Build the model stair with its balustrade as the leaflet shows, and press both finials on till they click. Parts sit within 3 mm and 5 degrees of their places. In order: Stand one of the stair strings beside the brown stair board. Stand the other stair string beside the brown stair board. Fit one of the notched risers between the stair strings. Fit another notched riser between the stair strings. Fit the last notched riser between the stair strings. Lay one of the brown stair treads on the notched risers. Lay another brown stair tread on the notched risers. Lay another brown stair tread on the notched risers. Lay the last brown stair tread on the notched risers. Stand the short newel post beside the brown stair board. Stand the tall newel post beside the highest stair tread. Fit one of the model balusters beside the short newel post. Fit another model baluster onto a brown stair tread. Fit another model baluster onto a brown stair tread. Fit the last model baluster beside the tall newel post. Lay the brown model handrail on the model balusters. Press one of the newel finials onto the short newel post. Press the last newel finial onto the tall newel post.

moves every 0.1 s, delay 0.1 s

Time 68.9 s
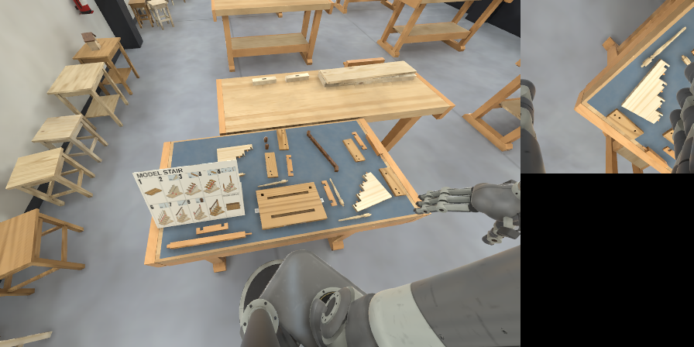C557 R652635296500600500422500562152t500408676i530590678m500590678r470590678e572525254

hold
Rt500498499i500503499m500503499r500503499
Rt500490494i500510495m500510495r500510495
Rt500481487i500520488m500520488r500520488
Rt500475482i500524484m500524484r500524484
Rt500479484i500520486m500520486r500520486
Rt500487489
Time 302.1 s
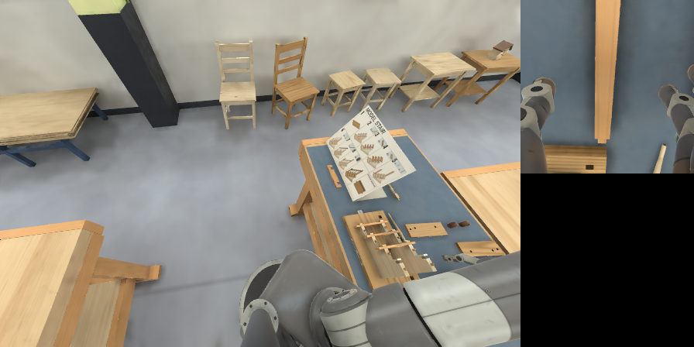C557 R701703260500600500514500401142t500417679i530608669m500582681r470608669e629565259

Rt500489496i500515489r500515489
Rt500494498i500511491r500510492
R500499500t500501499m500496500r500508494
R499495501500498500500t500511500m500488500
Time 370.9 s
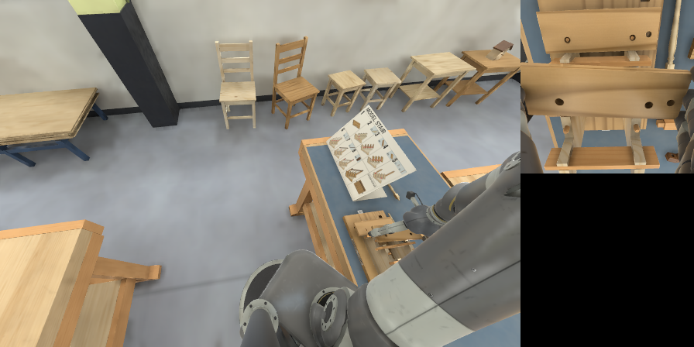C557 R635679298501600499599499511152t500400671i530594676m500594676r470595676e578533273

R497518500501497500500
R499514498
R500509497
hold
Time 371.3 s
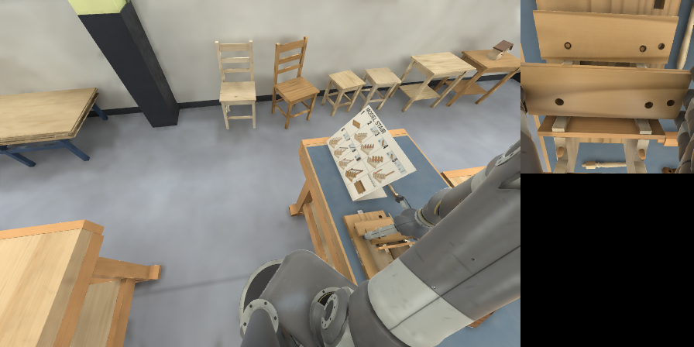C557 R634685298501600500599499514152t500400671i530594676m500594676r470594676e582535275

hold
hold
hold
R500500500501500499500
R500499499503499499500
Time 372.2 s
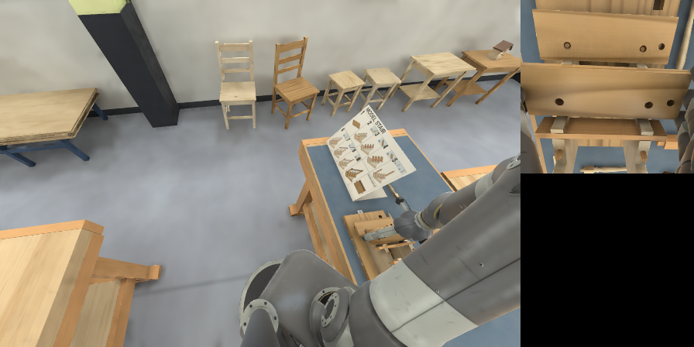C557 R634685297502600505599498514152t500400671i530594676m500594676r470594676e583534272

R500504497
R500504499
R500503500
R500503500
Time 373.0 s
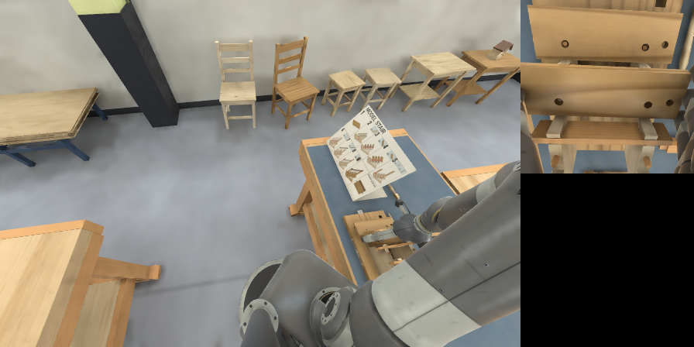C557 R634688296502600505599498514152t500399671i530594676m500594676r470594676e585535273

R500497500
R500494500
R499493500
R499493501
R500495502
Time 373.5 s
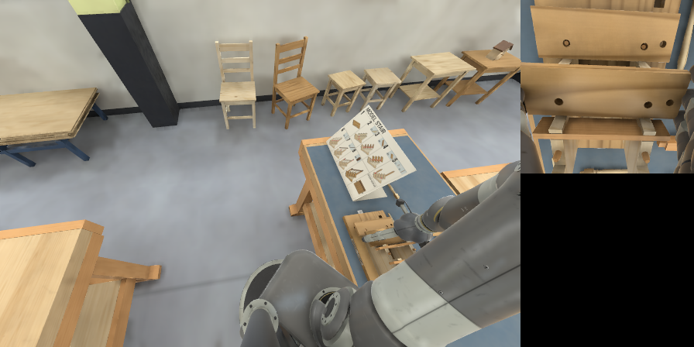C557 R634686297502600505599498514152t500399671i530594676m500594676r470594676e583534272

R500498503
hold
hold
hold
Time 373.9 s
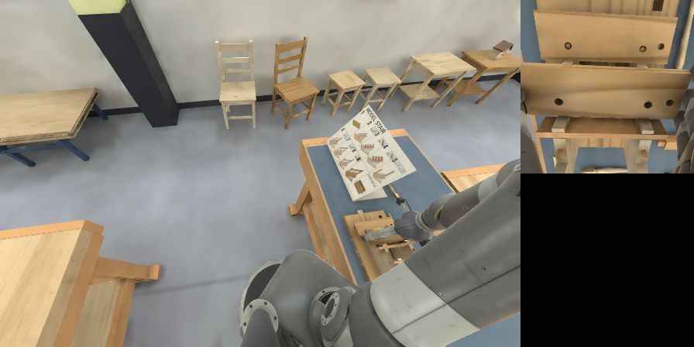C557 R634685297502600505599498514152t500399671i530594676m500594676r470594676e582534272

R500499500499500500500
R500500501498499500500
R500500502497499499500
hold
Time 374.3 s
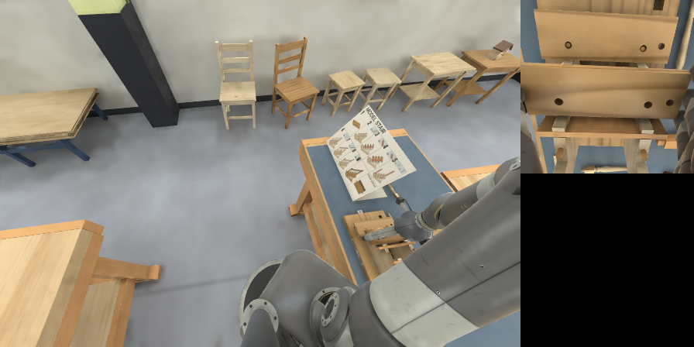C557 R634685298502600503599498515152t500399671i530594676m500594676r470594676e581534274

R500501499499500500500
R501503496
R501504497
R501504499r500493503
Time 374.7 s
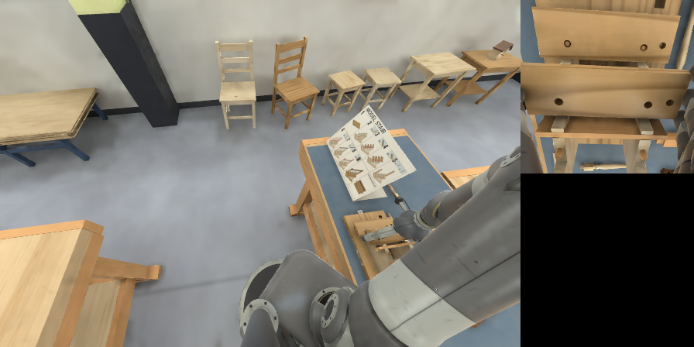C557 R634686297502600501599498515152t500399671i530594676m500594676r470594676e582535274

R500503500
R499501500
R498500500
hold
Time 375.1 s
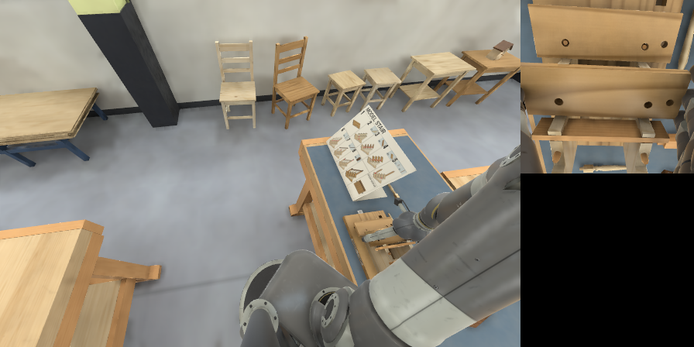C557 R634687297502600501599498515152t500399671i530594676m500594676r470594676e582535275

R500500499
hold
R501501499
hold
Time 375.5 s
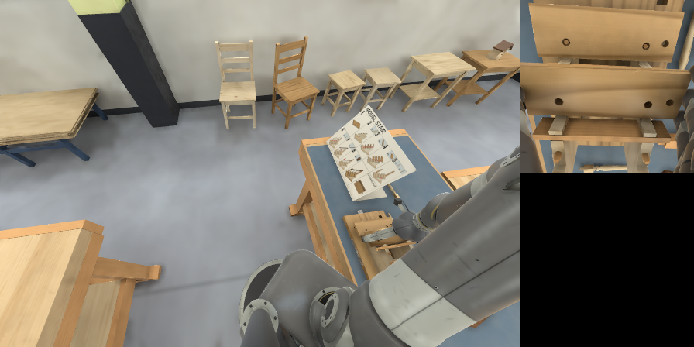C557 R634687296502600501599498515152t500399671i530594676m500594676r470594676e583535275

hold
R500500500
hold
R500501501
hold
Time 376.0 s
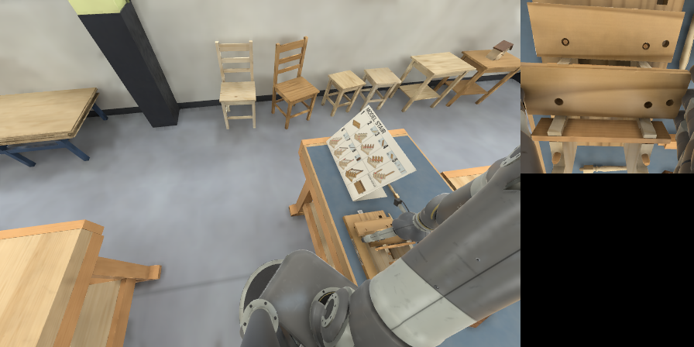C557 R634688297502600501599498515152t500399671i530594676m500594676r470594676e583535275

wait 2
R499501500
R499502500
R500503500500500499500
R500503500
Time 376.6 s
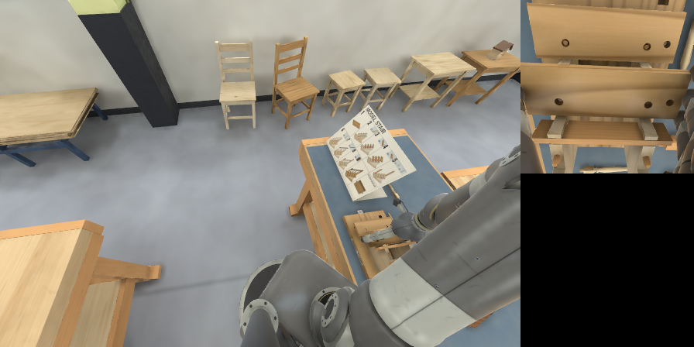C557 R634688297502600501599497515152t500399671i530594676m500594676r470594676e583536276

hold
hold
hold
R500501500t500508504i500495502m500495502r500496501
Rt500501500i500500501m500500501r500500501
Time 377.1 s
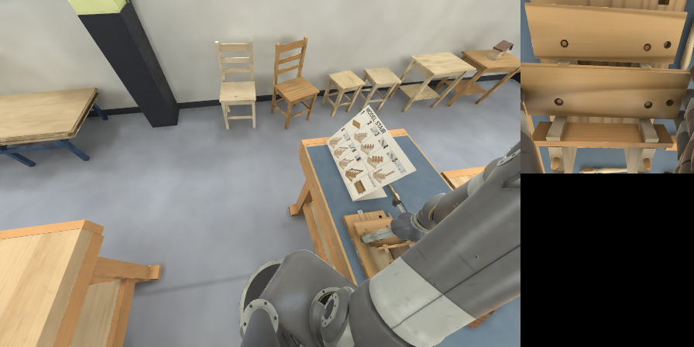C557 R634689297503600501599497515152t500399671i530594676m500594676r470594676e584536276

Rt500499499i500502499m500502499r500502499
Rt500497498i500503498m500503498r500503498
Rt500496497i500503497m500503497r500503497
Rt500494496i500507495m500507495r500508494
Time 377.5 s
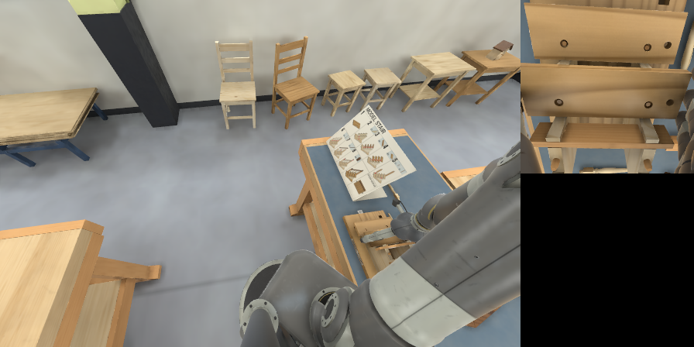C557 R634689297503600501599497515152t500396669i530597675m500597675r470597675e584536276

Rt500497498
Rt500499499r500505497
Rt500501501
hold
Rt500501501
Rr500499500
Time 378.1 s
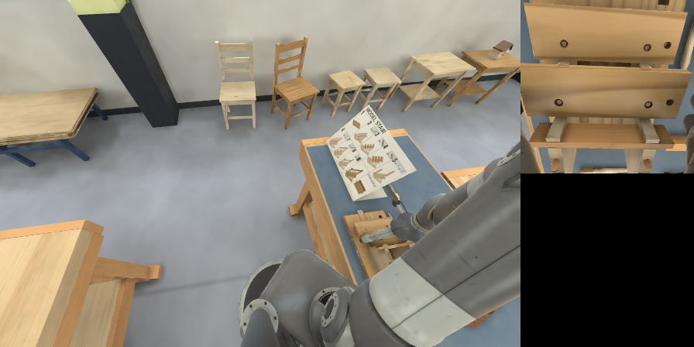C557 R634689297503600501599497515152t500395668i530603670m500603671r470603670e584536276

hold
Rt500501500
hold
R500498500
R500494501
R502489502
R506485503
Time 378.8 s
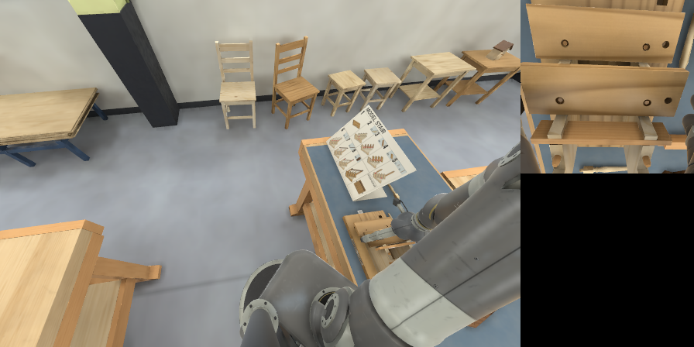C557 R634686297503600501599497515152t500395668i530603670m500603671r470603670e582535275

R513483504
R523484506
R534488508500501501500
R544494509499502501500e518514514
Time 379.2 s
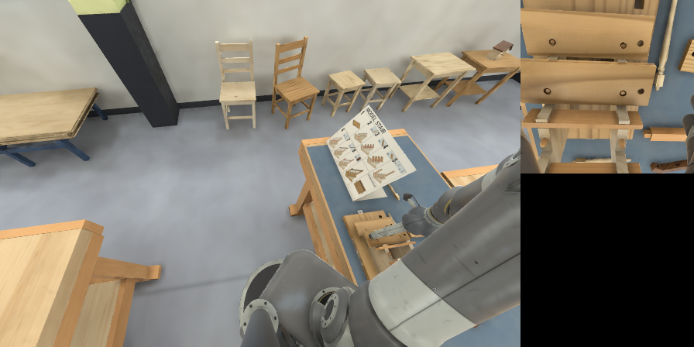C557 R644680300503600501599497514152t500395668i530603670m500603671r470603670e584535274

R550498510499502500500e523519517
R553499510500502500500e527521514
R551500509
R548501508500501499500
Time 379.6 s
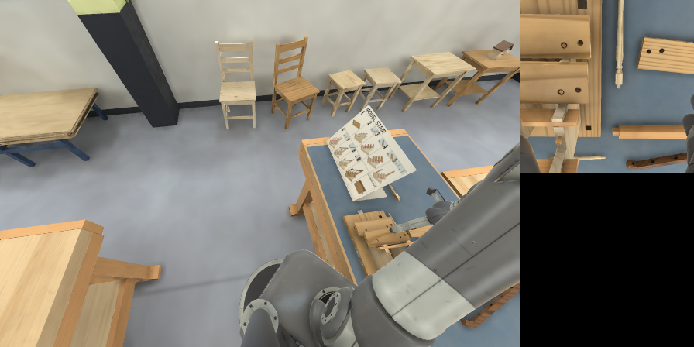C557 R667679304501600500599498512152t500395668i530603670m500603671r470603670e595545281

R545505508500502499500
R543510508
R541518508501502500500
R538526507
